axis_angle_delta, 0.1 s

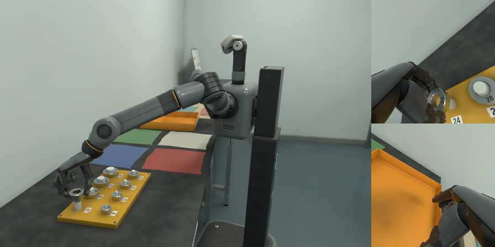R 503 -348 127, 0 0 -100, 100 0 0, 96, tips 17 -13 122, 29 106 123, 6 107 125, -18 107 121. L 359 790 81, -8 15 -99, -89 -46 0, 40, tips 16 -13 124, 26 -71 125, 6 -69 125, -14 -43 56. Base. Camera -244 1351 523, 37 -88 -28, -92 -39 2

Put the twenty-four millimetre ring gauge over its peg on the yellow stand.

right position: 0.0 0.0 0.0
left position: 0.2 -0.1 -1.1; gripper: 2.5; thumb: 0.2 -2.4 -0.4; index: -0.1 1.1 -0.3; middle: 0.0 1.0 -0.3; ring: 0.0 0.0 0.0
base: 0.0 0.0 0.0
